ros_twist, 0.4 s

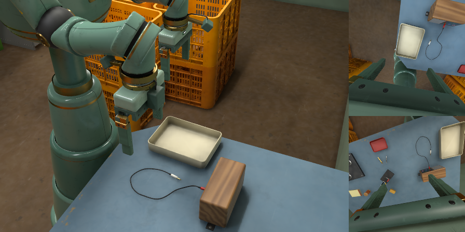R 440 -276 355, 0 0 -100, 0 100 0, 110. L 343 61 293, 0 0 -100, 0 -100 0, 110. Camera 776 -780 892, -36 68 -64, 89 46 -1

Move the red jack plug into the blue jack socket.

right_twist: {linear: {x: 0.000, y: -0.001, z: -0.099}, angular: {x: 0.00, y: 0.00, z: 0.00}}
right_gripper: {position: 0.110}
left_twist: {linear: {x: -0.001, y: 0.001, z: -0.099}, angular: {x: 0.00, y: 0.00, z: 0.00}}
left_gripper: {position: 0.110}
